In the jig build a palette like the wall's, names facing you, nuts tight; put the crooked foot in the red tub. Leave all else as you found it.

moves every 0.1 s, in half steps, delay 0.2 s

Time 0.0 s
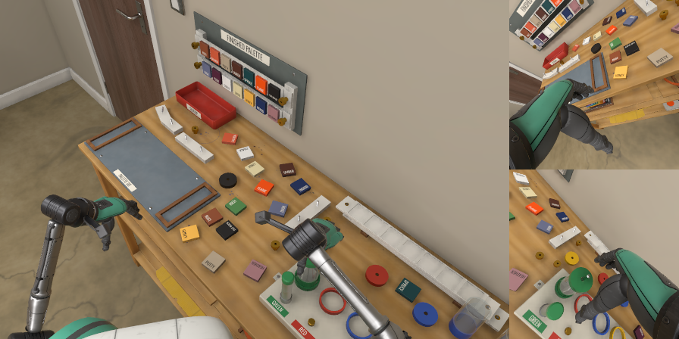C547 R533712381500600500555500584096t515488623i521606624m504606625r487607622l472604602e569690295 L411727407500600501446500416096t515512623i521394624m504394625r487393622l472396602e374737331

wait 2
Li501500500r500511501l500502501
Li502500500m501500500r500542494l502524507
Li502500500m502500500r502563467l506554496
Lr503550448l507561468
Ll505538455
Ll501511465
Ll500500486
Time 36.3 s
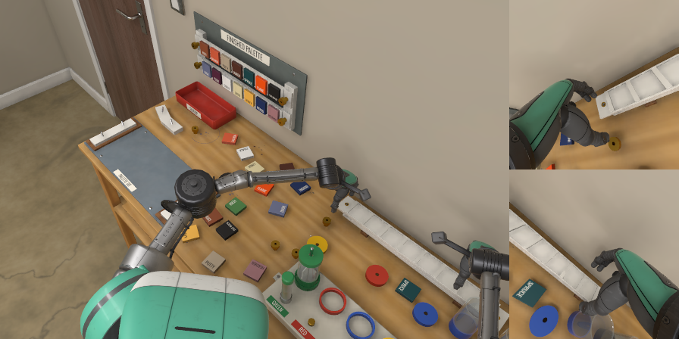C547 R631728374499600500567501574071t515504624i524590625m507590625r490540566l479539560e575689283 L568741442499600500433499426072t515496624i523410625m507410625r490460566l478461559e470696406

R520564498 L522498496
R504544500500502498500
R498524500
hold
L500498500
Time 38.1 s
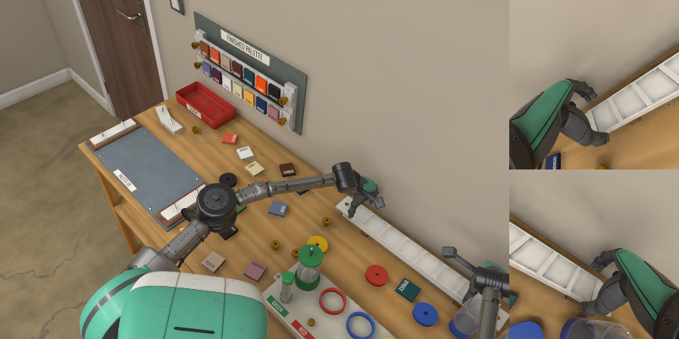C547 R639749373500600500574500567071t515504624i524590625m507590625r490540566l479539560e576696285 L577748440500600500426500432072t515496624i523410625m507410625r490460566l478461559e476699403

R498510500t500501500i500499500m500499500 L498510500t500499500i500501500m500501500
R498500500t501511500i499495500m500495499r500500499l500501499 Lt500489500i500505500m500505500r500500499l500500499
Rt500501500i500498500m500498500r500501500l500501500 Lt500499500m500502500r500500501l501500500
Rt500504500i500495500m500495500r500501500 Lt500497500i500505500m500505500r500500501
Rt500506499 Lt500495500m500503500
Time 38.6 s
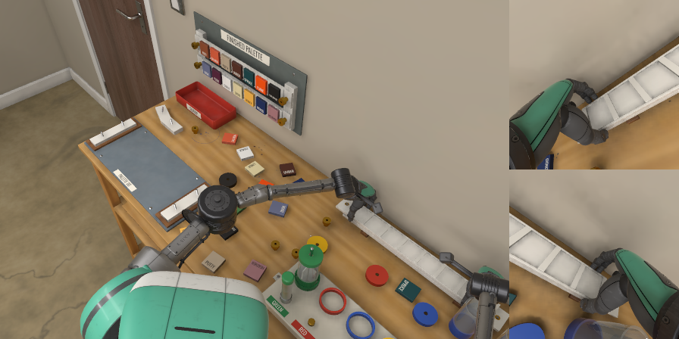C547 R639752373500600500574500567058t515511625i523584625m507584625r490540566l479539559e576698285 L577751440500600500426500432058t515489625i524416625m507416625r490460565l479461559e476701403

Rt501523496i499491499m500491498r500500497l500500498 Lt501479497i499508499m499509498r500500498l500500498
Rt503536491i499484498m499485496 Lt503464492i499515498m499515496r500500497
Rt503537491i498482498m499483496r500500497l501500497 Lt503462490i499518498m499518496l500500497
Rt503535491i499480497m499481495r500500497 Li499520497m500519495r500500497
Rt502531493i499482498m500483496l501500498 Lt502468492i499518497m500518496r500500497l501499498
Rt502527494i499485498m500486497r500500497l500500498 Lt502472494i499516498m500515497r500500497l501499498
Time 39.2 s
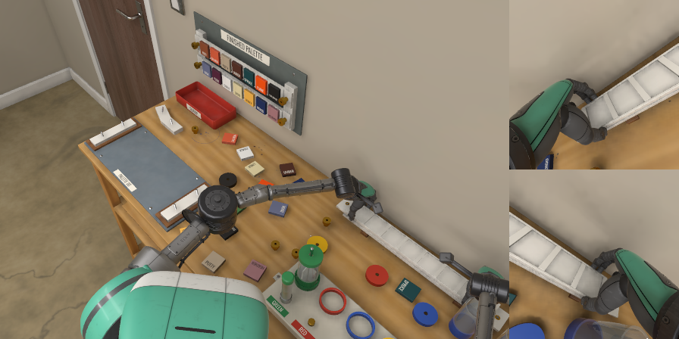C547 R639752373500600500574500567054t515514624i523583625m506583625r490541563l479540557e576698285 L577751440500600500426500432054t515486624i524418625m506418625r490460563l479461557e476701403

Rt502523496i499487499m500488498r500500497l500500498 Lt501477496i499513499m499512498r500500497l500499498
Rt501519497i499489499m500490498l500500498 L498498500t501481497i499510499m499510498r500500497l500500498
Rt501517498i499491499m500491499r500501497l500501498 Lt501484498i499509500m500508499l500500498
Rt501515498m499492499l500501498 Lt501486499i499508500m500507499r499499498l500500498
Ri499492499l500501498 Ll500499498
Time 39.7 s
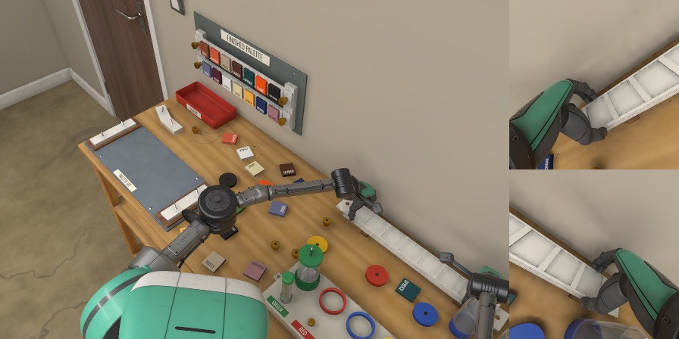C547 R639752373500600500574500567055t515513624i524582625m507583625r491540559l479540554e576698285 L577751440500600500426500432055t515488624i524418625m506418625r491460559l479460553e476701403

Rt501519498i499491500m499491499r499501499 Lt501481497i499509499m500509498r500499499
R500484498t501522497i499489499m500489498r499501499l500501499 L498484500t501476496i499512499m500511498r500499499l500499499
R500458498t502524496i499488499 L498460500t501474495i499513498m500512497
R500428498m500488498r500501499 L498428500m499513497r500499499
R500406498e490462506 L498406498t501475496r500499499
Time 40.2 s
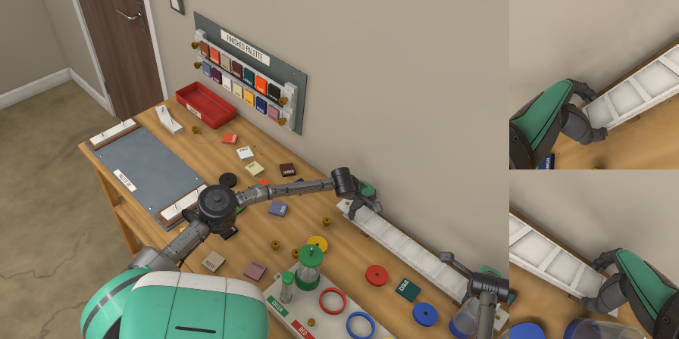C547 R639749373500600500574500567055t515513624i523582625m506582625r490542556l478542551e576696284 L577748441500600500426500432054t515488624i524418626m507418625r490459557l478458551e476700403

R490398500e488452506 L490398500t501476496i499512499m499512498
R474400502 L476400504t501477496r499499499
R446422509 L448420511t501478496i499511499m500511498
R418450515t501522497m499489498 L418450515t501478497e413472545
R396476520 L394478520t501479497e389482554
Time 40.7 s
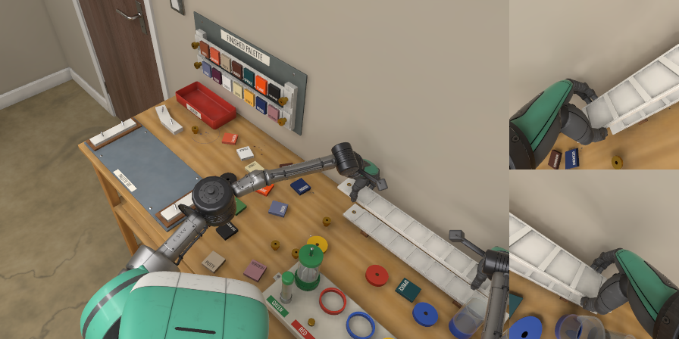C547 R634726374500600500574500567055t516513624i523582625m507582625r490543556l478542551e574686284 L572725441500600500426500433055t515488624i524418625m506418625r490457556l478458551e472690404

R386490520 L386494522e385494548
R386496518 L386498522e389504538
R388502518 L388500520e390508528
R390500518 L388500520e390508518
R388506518 L386506522
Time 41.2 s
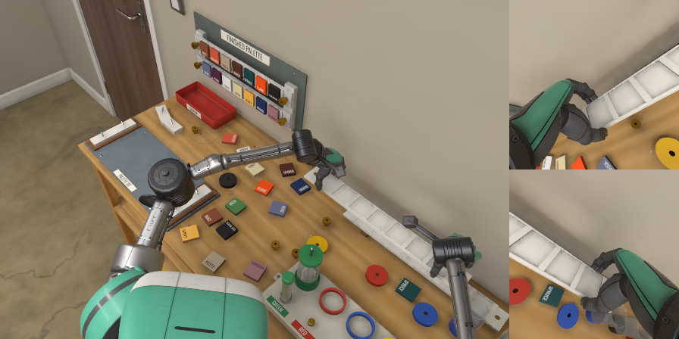C547 R607723379500600501574499567055t515513624i523582625m506582625r490543556l478542551e573679278 L545722447501600501426501432055t515488624i524418625m507418625r490457556l478458551e443688415

R400522516 L398524520
R424552513 L422554515
R456566509 L452568509
R482562504 L480562506
R496540500e502508504 L494540502
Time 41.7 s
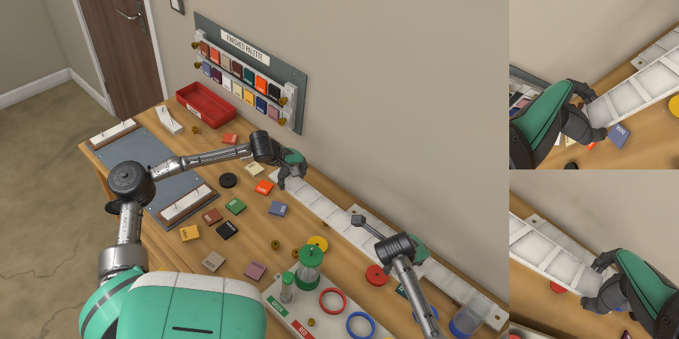C547 R584732383500600500574499567055t516513625i523582625m506582625r490543556l478542551e572677280 L523731451501600500426501433055t515488624i524418625m507418625r490457556l478458551e422695416

R500518498
L498502498
R502498498 L498498500500500500500
hold
hold
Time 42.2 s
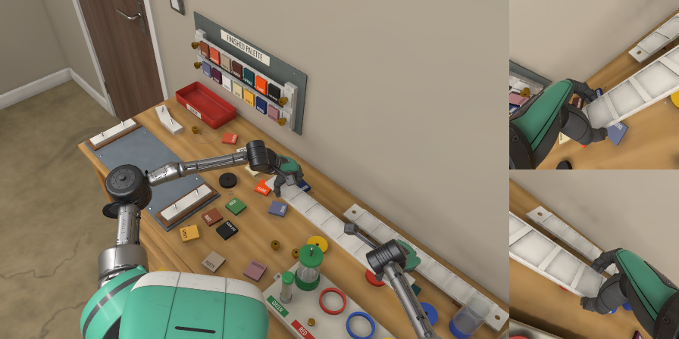C547 R584737383500600500574500567055t516513625i523582625m506582625r490543556l478542551e572678281 L522736451500600500426500433055t515488624i524418625m507418625r490457556l478458551e421697416

Rt499522497i499489499 B500501500
B499505500
L498498500 B499510500
B498516500
B497521500
B496527500
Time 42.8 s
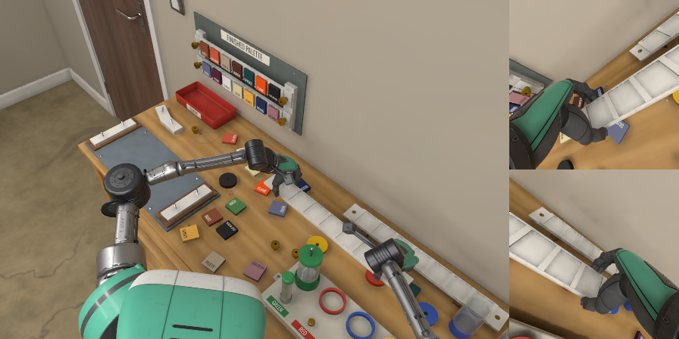C547 R581737385500600501574500567055t515513625i523582625m506582625r490543556l478542551e569679283 L520736453500600500426500433055t515488624i524418625m507418625r490457556l478458551e418697419

B496532500
B495537500
B495541500
B494545500
B494549500
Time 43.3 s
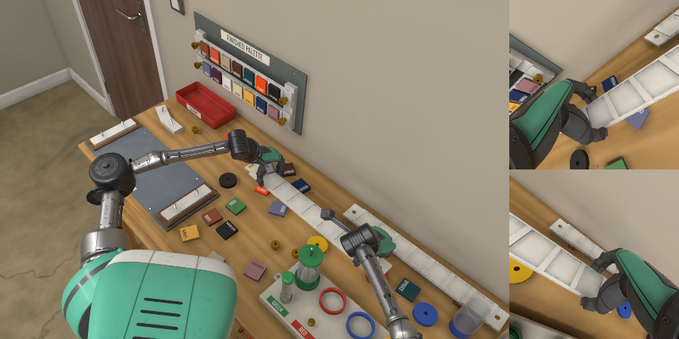C547 R568737396500600501574500567055t515513625i523582625m506582625r490543556l478542551e556679294 L506736464500600500426500433055t515488624i524418625m507418625r490457556l478458551e405697430

B493553500
B492556500
B492559500
B492561500
B492563500
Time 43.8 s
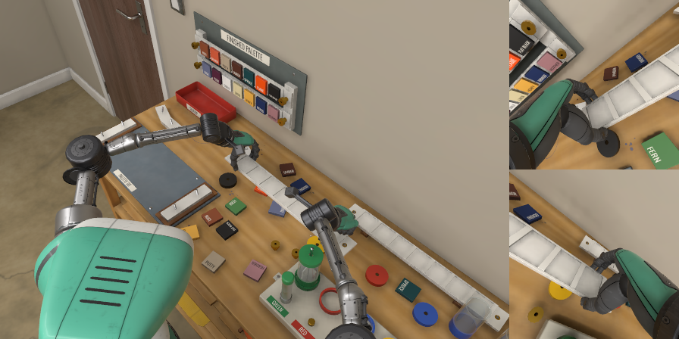C547 R547737414500600500574500567055t515513625i523582625m506582625r490543556l478542551e535679312 L485736482500600500426500433055t515488624i524418625m507418625r490457556l478458551e384697447

Rt499523496i499488499m500489497 B491564501
B491565501
B491566500
B492566500
B492565500
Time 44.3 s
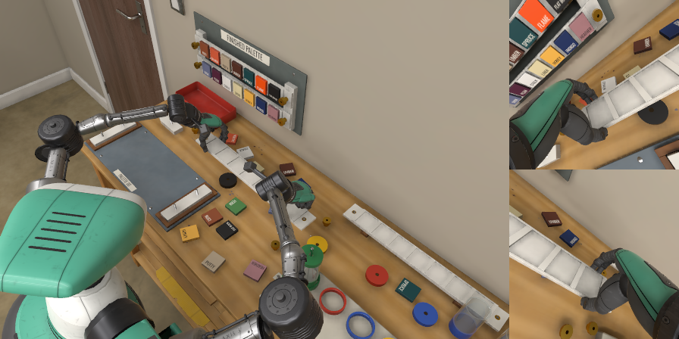C547 R521737436500600500574500567055t515513625i523582625m506582625r490543556l478542551e509679334 L459736503500600500426500433055t515488624i524418625m507418625r490457556l478458551e358697469

B492563500
B491562500
B492560500
B492558500
B493554500
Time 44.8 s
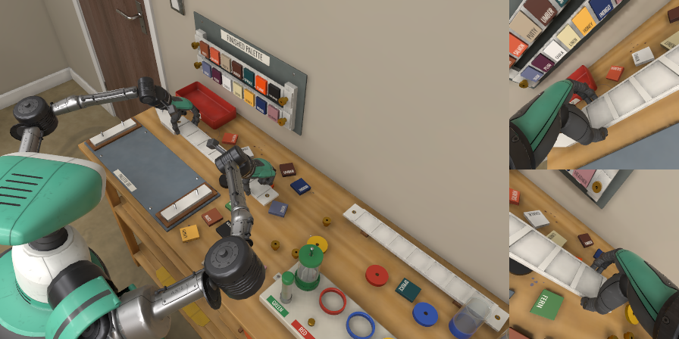C547 R496737457500600500574500567055t515513625i523582625m506582625r490543556l478542551e484679355 L434736525500600500426500433055t515488624i524418625m507418625r490457556l478458551e333697490

B493551500
B494547500
B494544500
B495539501
B495535500
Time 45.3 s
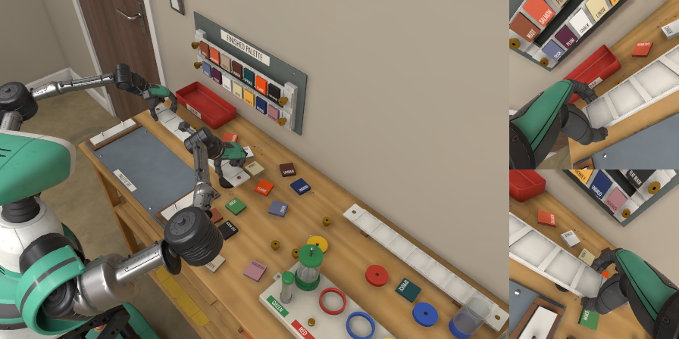C547 R476737474500600500574500567055t515513625i523582625m506582625r490543556l478542551e464679372 L414736541500600500426500433055t515488624i524418625m507418625r490457556l478458551e313697507

B496529500
B497524500
B498519501
B498514500
B499508500
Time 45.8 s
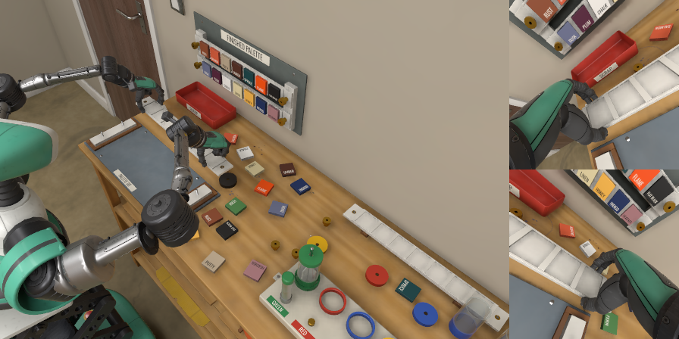C547 R465737483500600500574500567055t515513625i523582625m506582625r490543556l478542551e453678381 L403736551500600500426500433055t515488624i524418625m507418625r490457556l478458551e302697516

hold
hold
hold
hold
hold
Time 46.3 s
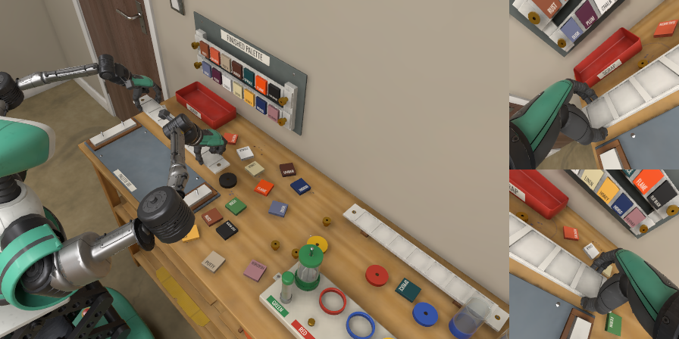C547 R464737484500600500574500567055t515513625i523582625m506582625r490543556l478542551e452679383 L402736552500600500426500433055t515488624i524418625m507418625r490457556l478458551e300697517

R484498486 L484498486
R470500472 L470500472
R457504461 L457504461
R457510459 L455510461
R470522472 L470520472
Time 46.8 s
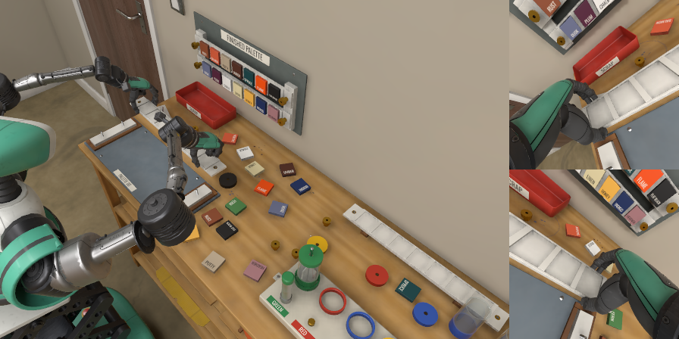C547 R458737480500600501574500567055t515513625i523582625m506582625r490543556l478542551e452678379 L396737548500600500426500432055t515488624i524418625m507418625r490457556l478458551e294698516

R488526488e502504498 L486526488
R498528498e500502504 L496528498
R502522500 L500522500
R500512498 L500512500
hold
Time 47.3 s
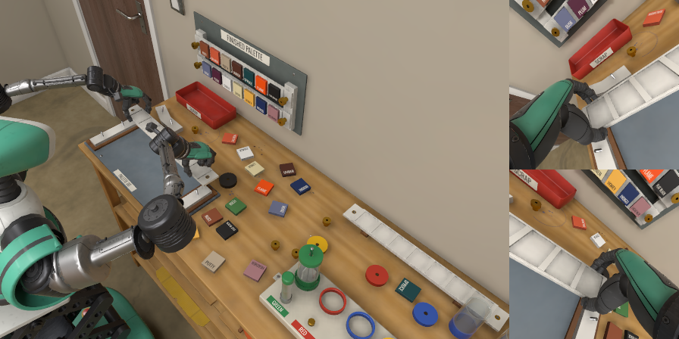C547 R454744477500600500574500567055t515513625i523582625m506582625r490543556l478542551e453679377 L393743544500600500426500432055t515488624i524418625m507418625r490457556l478458551e290700515

hold
hold
R490500488 L486498488
R478500476 L474498474
R467498465500498500500 L461498463
R465496463 L459498461500498500500
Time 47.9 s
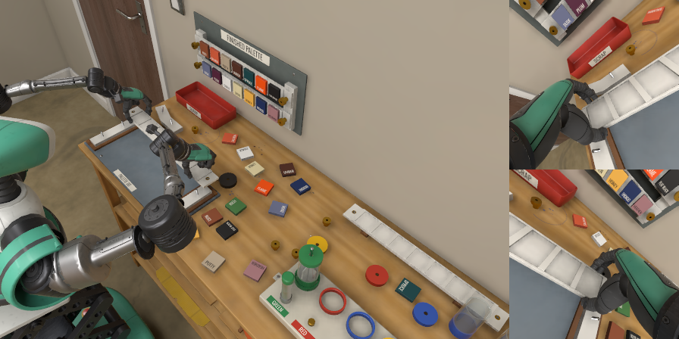C547 R453744475500600500574500567055t515513625i523582625m506582625r490543556l478542551e453679376 L391743543500600500426500433055t515488624i524418625m507418625r490457556l478458551e287701514

R471500468 L467498469
R482502480 L478500478
R492504490 L488502490
R496504496e498494498 L494504496
R500504498 L498504498
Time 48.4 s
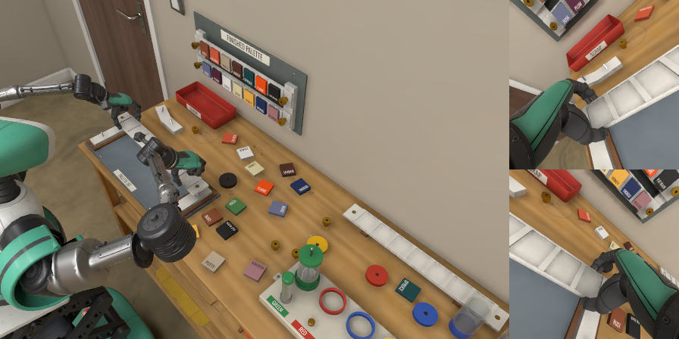C547 R446745468500600501574500568055t515513625i523582625m506582625r490543556l478542551e454678371 L384744535500600500427501432055t515488624i524418625m507418625r490457556l478458551e280702511

R500504498 L498504500
R500506498 L498506500
R500506498 L498506500
hold
hold
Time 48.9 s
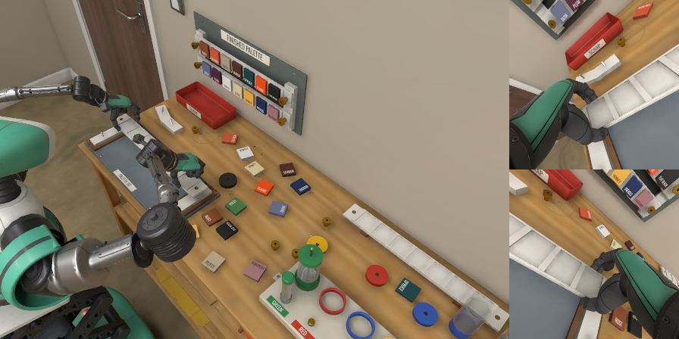C547 R446746468500600501573500568055t515513625i523582625m506582625r490543556l478542551e454678371 L383745535500600500427500432055t516488624i524418625m507418625r490457556l478458551e280703511

hold
R500508498 L500506500
R500516498 L500514500
R500522498t501524496m500488497 L500520500t499479497i499510499m499510498
R500518500 L498518500
R500514500 L498516500
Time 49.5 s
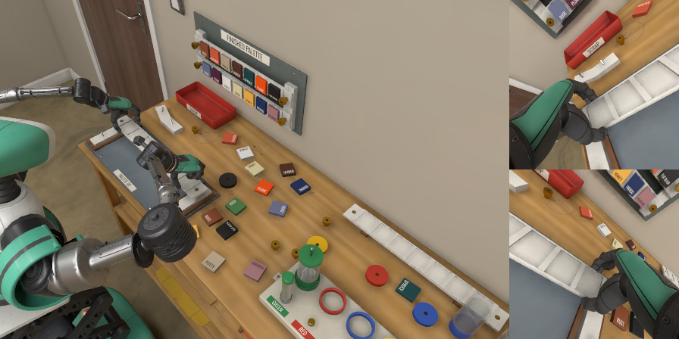C547 R446749468500600500574500568055t515513625i523582625m506582625r490543556l478542551e454679372 L383747535500600500427500432055t515488624i524418625m507418625r490457556l478458551e280703511

R500510500 L498510500
R500506498 L498506500
hold
hold
hold
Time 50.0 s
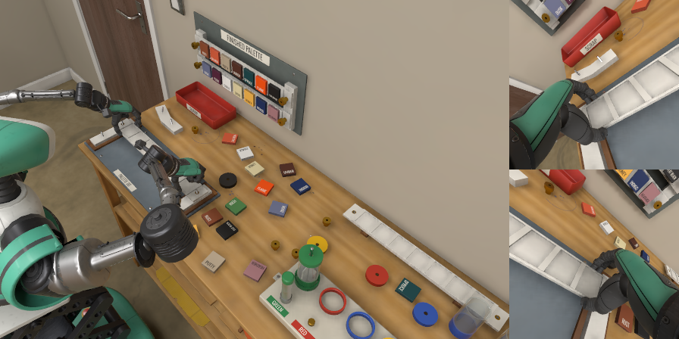C547 R446751468500600500573500568055t515513625i523582625m507582625r490543556l478542551e455680372 L383751535500600500427500432055t515488624i524418625m506418625r490457556l478458551e280704511

Rt500512499i500494500m500494499 Lt500489499i500505500m500505499
R500498500t500501500i500500501m500499500 L498498500t500499500i500500501m500501500
Rt500499500i500501500m500501500 Lt500501500i500499500m500499500
Rt500499500i500501500m500501500 Lt500501500i500499500m500499500
R500500500t500499500i500502500m500502500 Lt500502500i500498500m500498500
R500496500t500498500i500503500m500503500 L500494500t500502500i500497500m500497500
R502474500t499494500i500505500m500505500r500500503l500498502 L504472500t500506500i500495500m500495500r500501504l500501503
R510448500t499496499i500503499r500499504l501498503e494482488 L514452500t500504500i500497500r500501503
R540440503t499497499m499502500r500497505l501498506e494482480 L548450499t500503500i500498500r500502506l501502506e550474517
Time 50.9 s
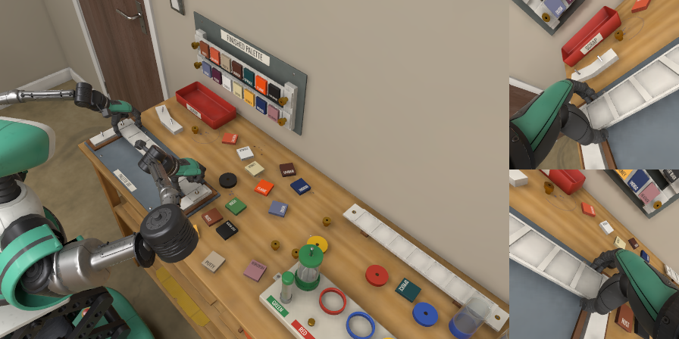C547 R446751468500600500573500568062t516509625i524586626m507586625r490543556l478542551e455680372 L383750535500600500427500432062t515491625i524414626m507414625r490457556l478458551e280703511

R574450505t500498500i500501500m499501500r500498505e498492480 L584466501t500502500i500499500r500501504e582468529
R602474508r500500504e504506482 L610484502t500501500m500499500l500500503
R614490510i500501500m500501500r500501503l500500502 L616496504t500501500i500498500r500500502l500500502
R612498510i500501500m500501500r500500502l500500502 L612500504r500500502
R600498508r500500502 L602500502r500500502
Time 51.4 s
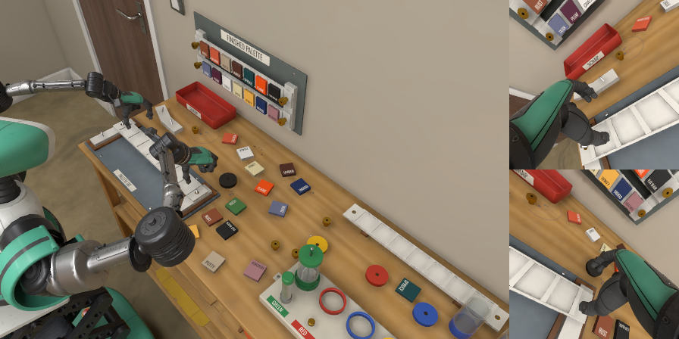C547 R462740469499600500573500568070t515504624i524589626m506589625r490541563l479539557e455679368 L401741535500600500427500432070t515496625i524411626m507411625r490459563l478460557e300697517

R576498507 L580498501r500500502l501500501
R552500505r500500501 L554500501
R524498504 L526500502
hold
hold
